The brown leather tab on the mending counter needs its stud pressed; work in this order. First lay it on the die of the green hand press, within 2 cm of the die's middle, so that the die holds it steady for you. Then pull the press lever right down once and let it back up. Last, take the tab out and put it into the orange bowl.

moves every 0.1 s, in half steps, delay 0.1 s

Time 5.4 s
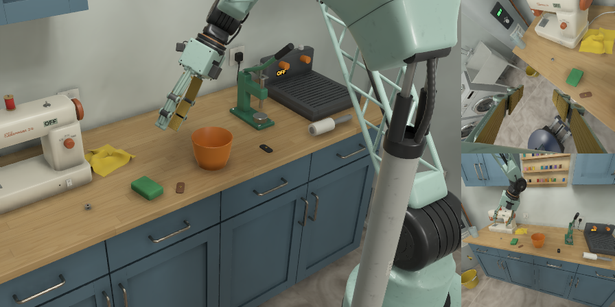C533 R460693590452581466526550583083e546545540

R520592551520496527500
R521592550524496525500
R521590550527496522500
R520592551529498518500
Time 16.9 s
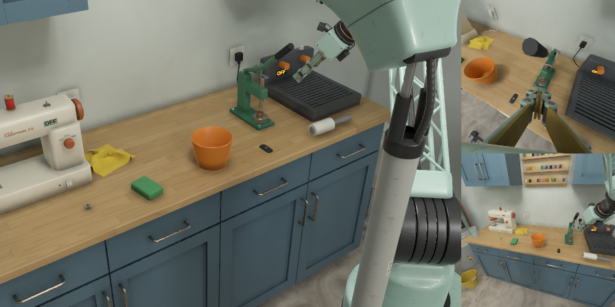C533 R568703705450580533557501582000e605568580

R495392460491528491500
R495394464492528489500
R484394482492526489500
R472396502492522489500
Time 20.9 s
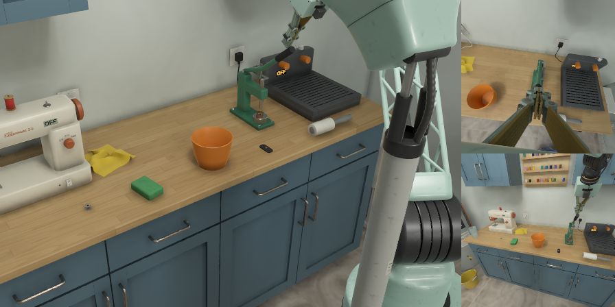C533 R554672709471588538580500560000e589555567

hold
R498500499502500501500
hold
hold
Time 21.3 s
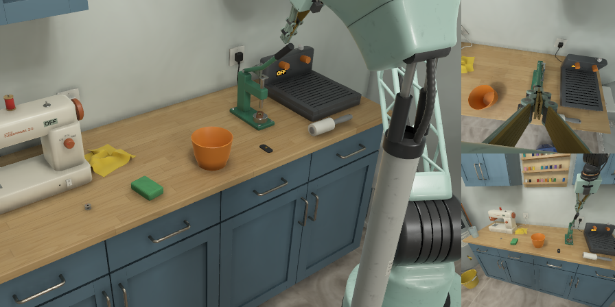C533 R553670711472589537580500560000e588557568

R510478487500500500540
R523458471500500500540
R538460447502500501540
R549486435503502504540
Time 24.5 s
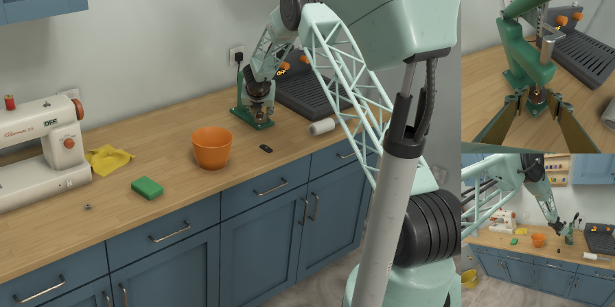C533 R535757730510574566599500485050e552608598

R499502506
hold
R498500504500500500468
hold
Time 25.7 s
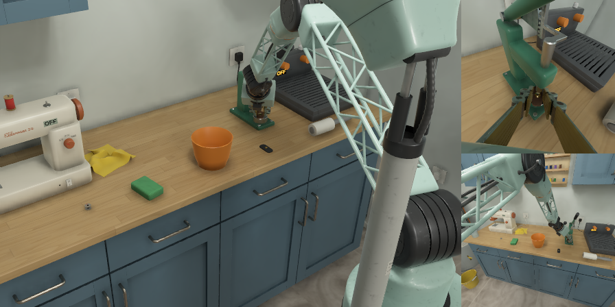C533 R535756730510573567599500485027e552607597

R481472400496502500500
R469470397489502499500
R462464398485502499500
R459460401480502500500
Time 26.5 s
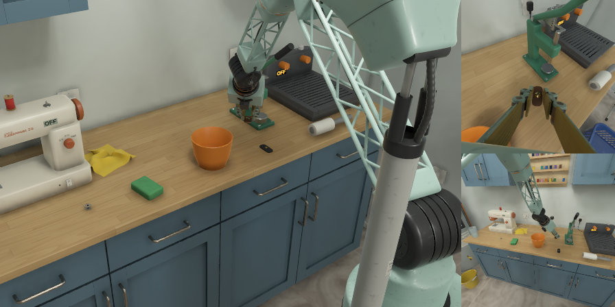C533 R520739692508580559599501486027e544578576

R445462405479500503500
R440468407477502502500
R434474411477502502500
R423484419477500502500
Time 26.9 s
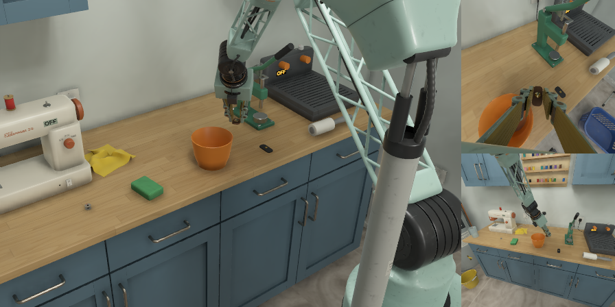C533 R508731672507587549599500485027e540568564

R418494430479500503500
R426506451481500502500
R442514473486500502500
R468512489
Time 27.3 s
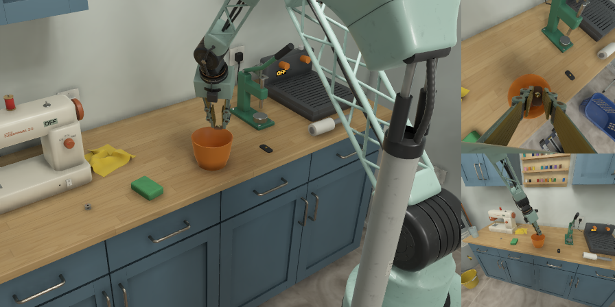C533 R492729658507593537599499485027e532566558

R488506497496498505500
hold
hold
R501526507
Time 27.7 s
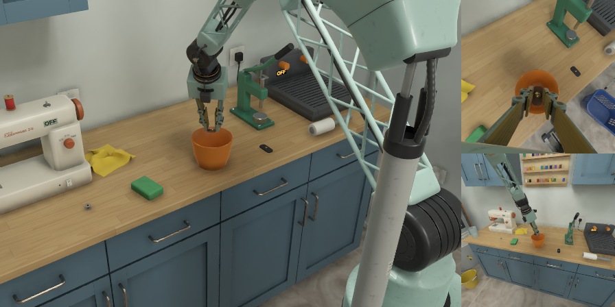C533 R488730656505594534599500485027e531568558

R501554516
R501582525
R503590526
R503592526
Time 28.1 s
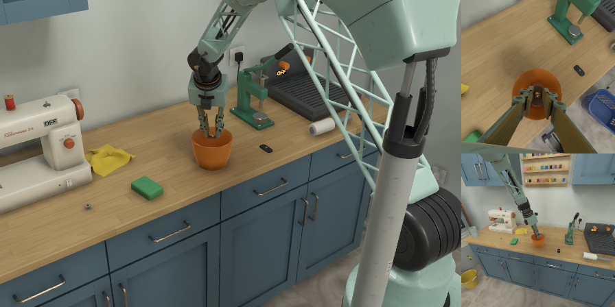C533 R488740659505594532599499485027e528575564

R502590523
R500570513
R499550502
R499534493
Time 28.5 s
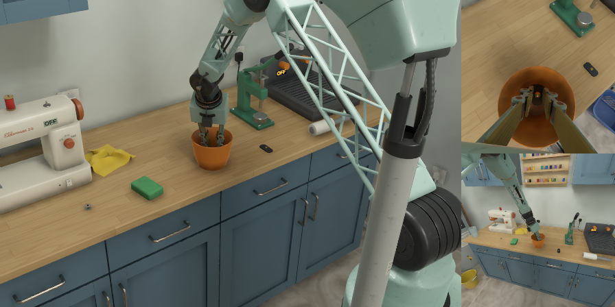C533 R489759664505594533599500485027e525588573

R499526493
R498514495
R499508497
hold
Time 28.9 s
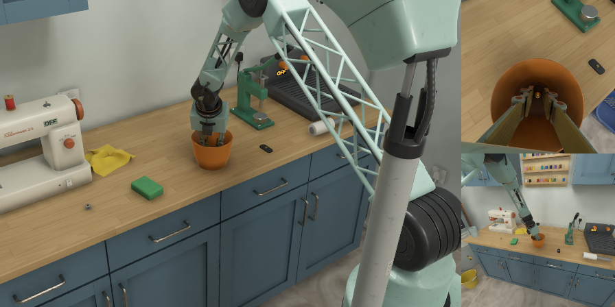C533 R489764663505594534599500485027e523590574

hold
R500502500500500500513
hold
R500502500
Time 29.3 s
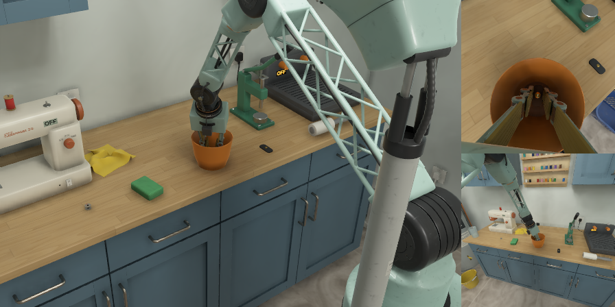C533 R489764662505594534599500485027e523591574

hold
hold
hold
R501488498
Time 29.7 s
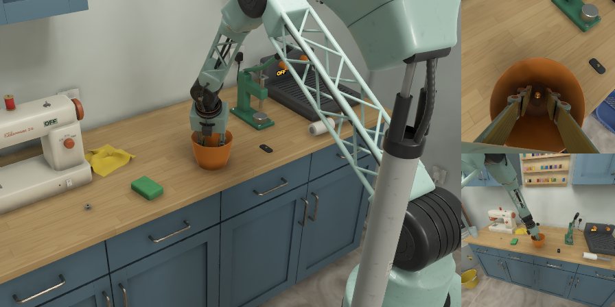C533 R489764662505594534599500485040e523591574

R501468494
R499444488
R498422486
R497410483
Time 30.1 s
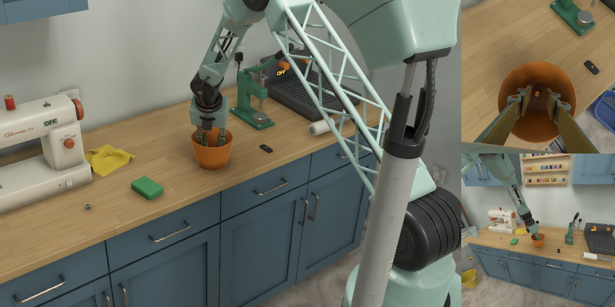C533 R489756661505594534599500486040e525586571

R497406483
R497406483
R497406483
R497406483
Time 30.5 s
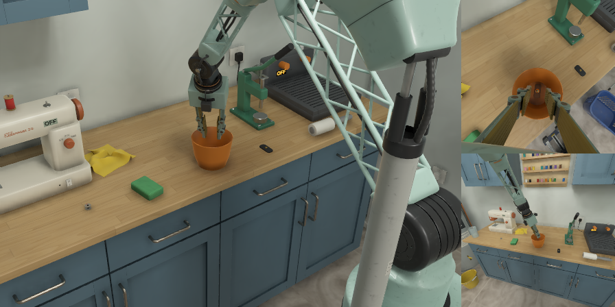C533 R488736657504594535599501486040e529572562

R499408484
R498420486
R498440490
R497466496
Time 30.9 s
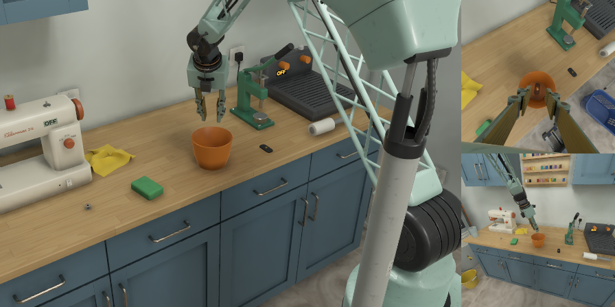C533 R487718653504594535599501486040e533561553

R498486499
hold
hold
hold
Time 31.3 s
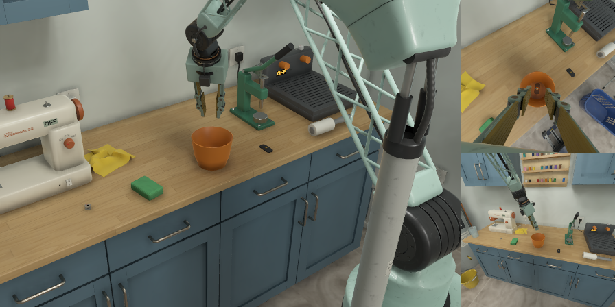C533 R487715653505594534599500485040e534559551

hold
hold
hold
hold
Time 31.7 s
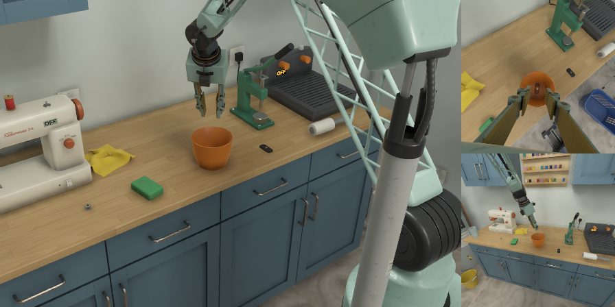C533 R487715653505594534599500485040e534559551

hold
hold
hold
hold
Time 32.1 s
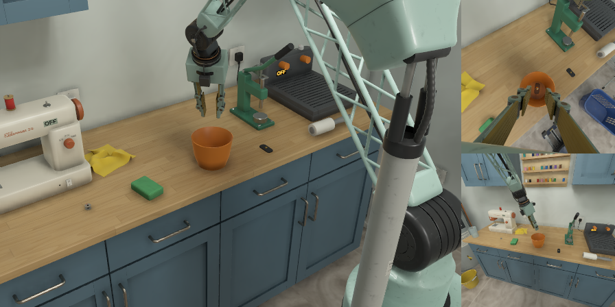C533 R487715653505594534599500485040e534559551

done
